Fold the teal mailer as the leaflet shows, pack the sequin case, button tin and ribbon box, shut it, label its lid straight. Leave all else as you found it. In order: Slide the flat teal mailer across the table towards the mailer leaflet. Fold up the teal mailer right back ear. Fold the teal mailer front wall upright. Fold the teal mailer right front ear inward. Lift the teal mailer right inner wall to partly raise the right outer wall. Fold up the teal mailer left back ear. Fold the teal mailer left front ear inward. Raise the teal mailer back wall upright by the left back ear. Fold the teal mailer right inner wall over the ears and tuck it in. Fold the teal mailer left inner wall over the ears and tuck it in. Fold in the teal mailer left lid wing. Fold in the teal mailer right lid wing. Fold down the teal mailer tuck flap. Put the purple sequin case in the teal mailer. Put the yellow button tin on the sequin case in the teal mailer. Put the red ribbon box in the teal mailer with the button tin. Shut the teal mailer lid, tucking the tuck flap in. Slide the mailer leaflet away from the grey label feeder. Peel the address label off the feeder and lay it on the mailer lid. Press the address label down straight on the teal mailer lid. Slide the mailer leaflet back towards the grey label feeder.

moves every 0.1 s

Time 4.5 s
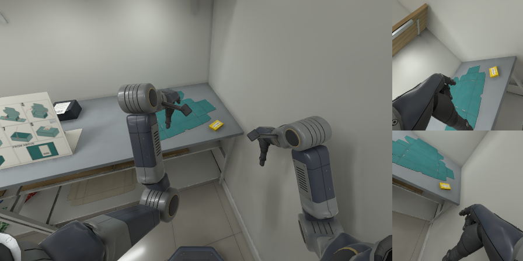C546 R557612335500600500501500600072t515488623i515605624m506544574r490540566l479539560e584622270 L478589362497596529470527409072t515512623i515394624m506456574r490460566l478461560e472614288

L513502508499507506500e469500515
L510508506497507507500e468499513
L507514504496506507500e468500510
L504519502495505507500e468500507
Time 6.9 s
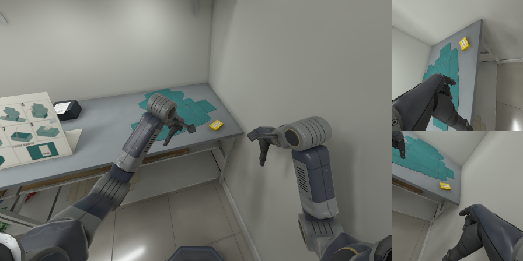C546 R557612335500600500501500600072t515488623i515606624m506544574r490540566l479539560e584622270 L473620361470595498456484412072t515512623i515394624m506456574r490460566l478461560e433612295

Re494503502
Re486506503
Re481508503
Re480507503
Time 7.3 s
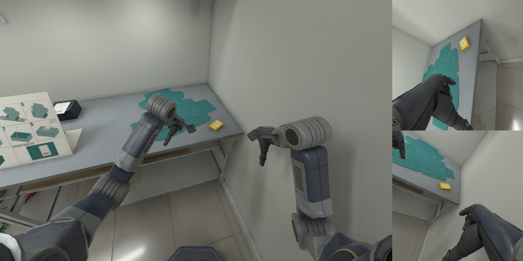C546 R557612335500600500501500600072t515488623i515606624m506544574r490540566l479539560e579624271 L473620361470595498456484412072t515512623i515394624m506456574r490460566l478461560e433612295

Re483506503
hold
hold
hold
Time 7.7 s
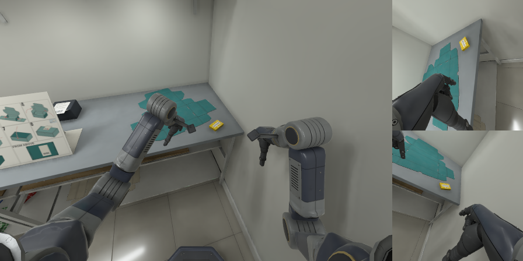C546 R557612335500600500501500600072t515488623i515606624m506544574r490540566l479539560e575625272 L473620361470595498456484412072t515512623i515394624m506456574r490460566l478461560e433612295

B503502502
B510506508
B520511515
B530517522
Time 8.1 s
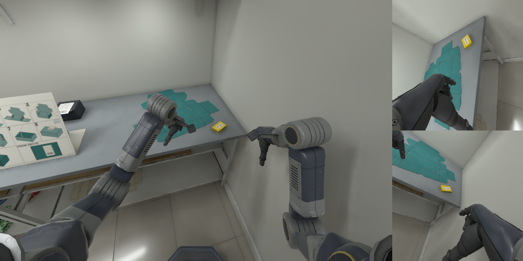C545 R556612336499600500501500600072t515488623i515605624m506544574r490540566l479539560e574625274 L473620361470595498456484412072t515512623i515394624m506456574r490460566l478461560e432612297

L497502502 B539523528
B545527533
B549529536
B552531538
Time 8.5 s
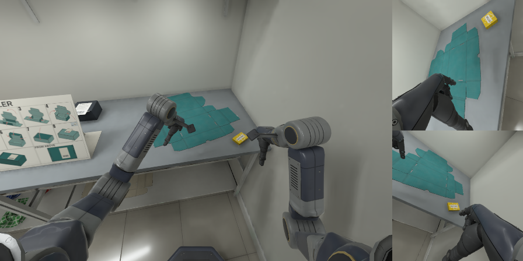C546 R556612335500600500500500600072t515488623i515605624m506544574r490540566l479539560e572625276 L473621361470595497456484412072t515512623i515394624m506456574r490460566l478461560e430612297

B552531539
B550530538
B547528535
B542525531
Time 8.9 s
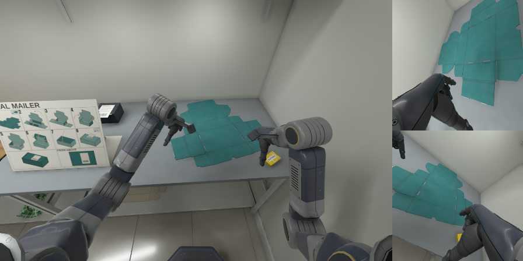C546 R557612335500600500501500600072t515488623i515606624m506544574r490540566l479539560e575625271 L473621360470595497456484412072t515512623i515394624m506456574r490460566l478461560e433612294

B535521526
B527516520
B517510513
B507504506
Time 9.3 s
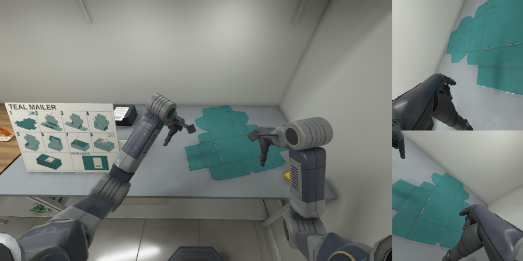C546 R557612334500600499501501600072t515488623i515606624m506544574r490540566l479539560e576625271 L474621360470595497456484412072t515512623i515394624m506456574r490460566l478461560e434612293

hold
hold
hold
hold
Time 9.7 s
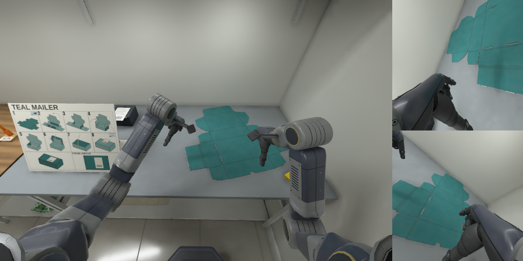C545 R557612335500600500501500600072t515488623i515606624m506544574r490540566l479539560e575625272 L473620360470595498456484412072t515512623i515394624m506456574r490460566l478461560e433612295

hold
hold
hold
hold
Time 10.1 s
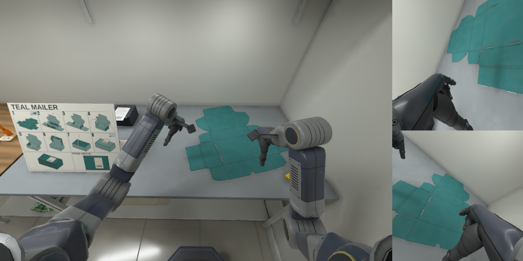C546 R557612335500600500500500600072t515488623i515606624m506544574r490540566l479539560e575625272 L473620360470595498456484412072t515512623i515394624m506456574r490460566l478461560e433612295

hold
R512507514499498499500t500503501i500497501 L513517500
R524514529498495498500t500511501i500489501 L526534501
R529517535497494498500t500511501i500489501 L531540500
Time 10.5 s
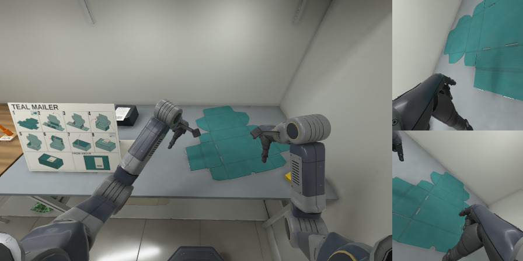C545 R561614340501600498498502600069t515489624i515604624m506544574r490540566l479539560e577624273 L477626361470595497456484412072t515512623i515394624m506456574r490460566l478461560e436615293

R528517534498494498500t500506500 L528536499501501500500
R527516534498494498500t500504500i500497500 L516522498
R526516534498494498500t500504501i500494501r500500499l500500499 L505507498
R526516534498494498500t500509501i500490501m500500498r500500497l500500498
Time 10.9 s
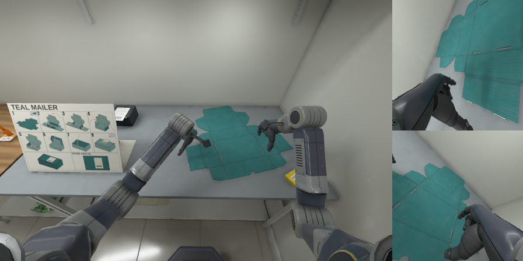C546 R574623357504600493488507599052t515500625i516592625m506544574r490540566l479539560e581620277 L487638361470595498455484412072t515512623i515394624m506456574r490460566l478461560e439618290

R526516534499493498500t500501500i499500500m500500501r500500499l500499500
R526516534499493497500m500500501r500500501l500500501
R526516534498494497500m500500501l500500501
R526515534498494498500i500502500
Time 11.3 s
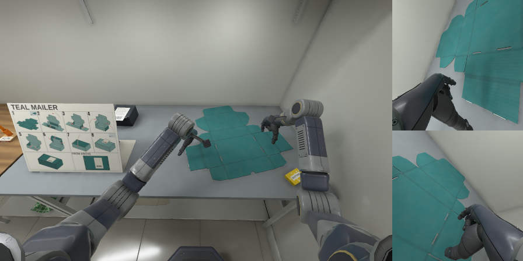C546 R586630372508599490478512597050t515502625i515591625m506544575r490540566l479539560e585612284 L487638361470595498455484412072t515512623i515394624m506456574r490460566l478461560e439618290

R526515534499494498500
R524515533499494497500
R523514531499494497500
R515509520
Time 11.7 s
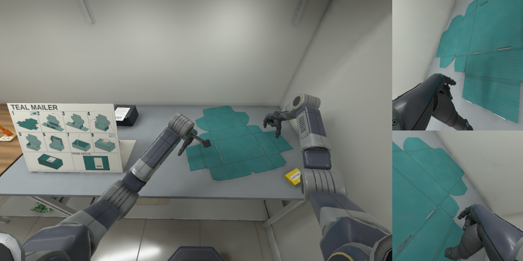C546 R597637386512598487470516594051t515502625i515592626m506544574r490540566l478539560e586599295 L487638360470595498455484412072t515512623i515394624m506456574r490460566l478461560e439618290

R505502507
hold
hold
hold
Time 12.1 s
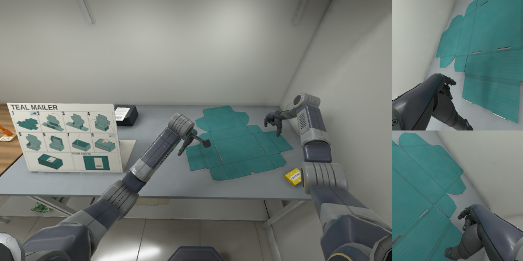C546 R599638388513598488470515594051t515502625i515592626m506544574r490540566l478539560e586597297 L487638360470595498455484412072t515512623i515394624m506456574r490460566l478461560e439618290

hold
R498499499
hold
R498498498
hold
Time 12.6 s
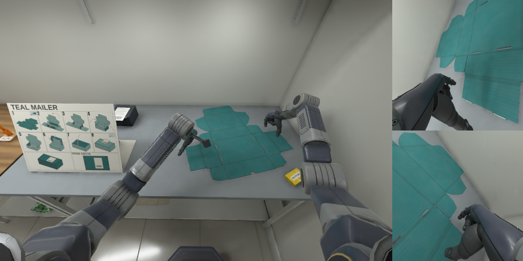C546 R599638388513598488470515594051t515502625i515592626m506544574r490540566l478539560e586597296 L487638360470595498455484412072t515512623i515394624m506456574r490460566l478461560e439618290

hold
R499509498 L498509499
R499517498 L498518499
R499516499 L499517499
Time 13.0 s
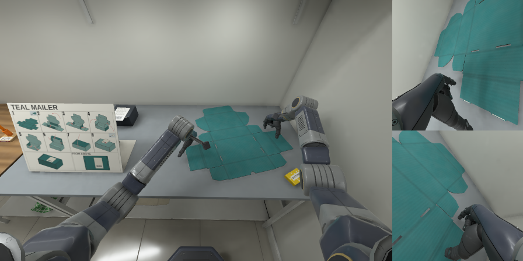C546 R599642388513598488470515594051t515502625i515592626m506544574r490540566l478539560e585598296 L486642360470595498455484412072t515512623i515394624m506456574r490460566l478461560e439619288

R498509499500499500500 L499510499
R494504493 L494505496500501500500
R489502487 L488502493500503500500
R485502482 L482500491500504500500
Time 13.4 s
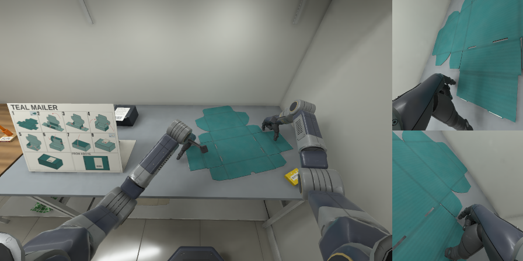C546 R597644386513599489469515594052t515502625i514593625m506544574r490540566l478539560e585602294 L484645359470595499453485413073t515512623i515393623m506456574r490460566l478461560e437621286

R482502479e501519484 L479500489500505500500
R481501477499499500500i502498500 L478500488499505500500i500502501
R481501476 L478500488499506500500
R481501476498499500500i502498500 L478500488500506500500i500503501
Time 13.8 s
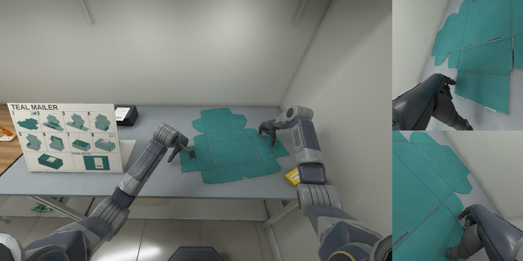C546 R589644377513599489468514594051t515502625i515593625m506544574r490540566l478539560e584611286 L475645355470595502446485417072t515512623i515394623m506456574r490460566l478461560e432625279

R481501476498499500500 L479500488500505500500
R480501476499499500500i501498500 L479500488499505501500
R481501476499499500500 L479500488499505501500e491504486
R481501476 L479501488500506500500i500499500e491505485
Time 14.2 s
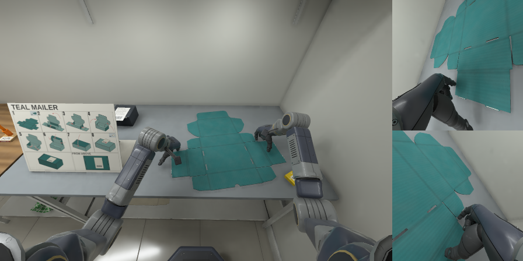C546 R581644368513599489467514593051t515502625i515592625m506544574r490540566l478539560e582618279 L466645350470595504440485422071t515512623i515396624m506456574r490460566l478461560e429628271

R481501476499499500500i501499501 L479501488500506500500
R481501476 L480500487499505500500i501499500
R482501475498499500500 L480500487499505500500
R482501475498499500500 L480500487500506501500
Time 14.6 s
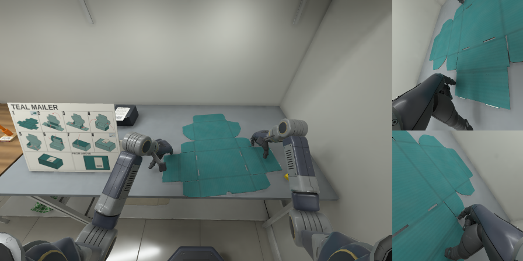C545 R574644358513599489467514593051t515502625i515592625m506544574r490540566l478539560e578624272 L457645345471596507433485427072t515512623i515393623m506456574r490460566l478461560e427631264

R481502475499498500500 L481500487500506501500
R481502475 L481500487499505500500
R482502475 L481500487499505500500
R482502475498499500500 L481500488500505501500i500502501
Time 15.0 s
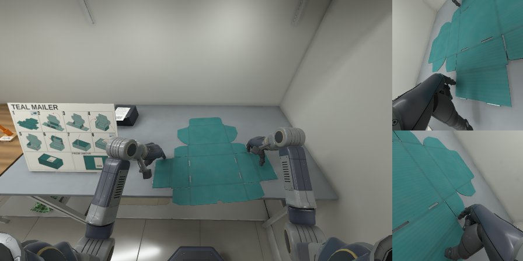C545 R567644348513599490465514593051t515502625i515592626m506544574r490540566l478539560e574629264 L449645340472596509427485433072t515512623i515394623m506456574r490460566l478461560e428632258

R482501474 L481500488500506501500
R482502474 L481500487499506500500
R482502474498499500500 L482500486499505500500
R482502474 L482500486500505500500
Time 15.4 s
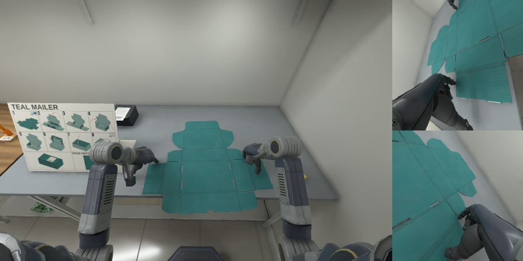C545 R559644338513599490465514592051t515502625i515592626m506544574r490540566l478539560e568633257 L441645334473596511422485440072t515512623i515394623m506456574r490460566l478461560e429634253

R483502474499499500500 L482500486500506501500
R483502474i501498500 L483501486499506501500
R483502474498498500500 L484500487499505500500i501502501
R486501479 L487500490500504500500
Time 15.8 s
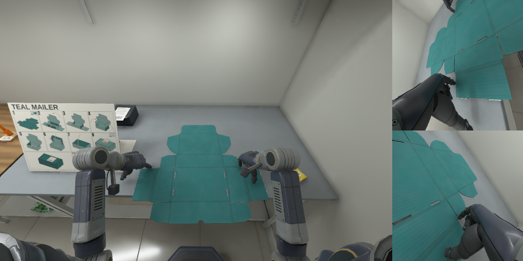C545 R553644329513599490464514592051t515502625i515592625m506544574r490540566l478539560e562635249 L435645330474595514417485446072t515512623i515393623m506456574r490460566l478461560e430634249

R491501486 L491500493
R495501492 L496500496499501501500
R499500497499499499500 L499499500499501501500i501502501
R506493504499495499500 L499492507500505500500
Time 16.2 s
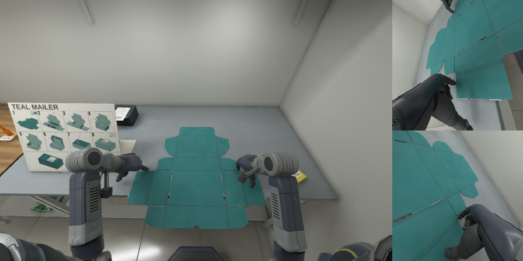C545 R550644325514598490463515592051t515502625i515592625m506544574r490540566l478539560e560636247 L431644327474595514415484449072t515512623i515395624m506456574r490460566l478461560e430634249

R512486509499492500500 L498486511500508500500
R510489507i500501500 L499489509i500499500
R503496502500498500500 Li499498499
Ri499501500
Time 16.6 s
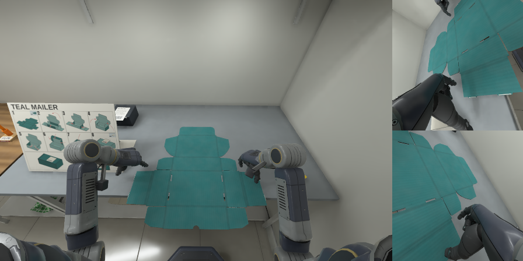C546 R553640327515598490456516588051t515502625i516591625m506544574r490540566l478539560e565634252 L431641331475595516412484455071t515512623i516396624m506456574r490460566l478461560e424632254

hold
hold
hold
R501500499
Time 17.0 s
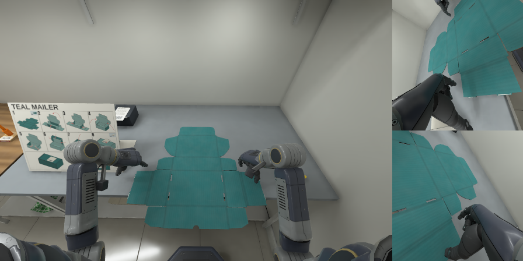C545 R553640327515598490456516588051t515502625i515592625m506544574r490540566l478539560e565634252 L431641331475595516412484455071t515512623i515397625m506456574r490460566l478461560e424632254

R501500499 L501499499
R501500499
hold
hold
hold
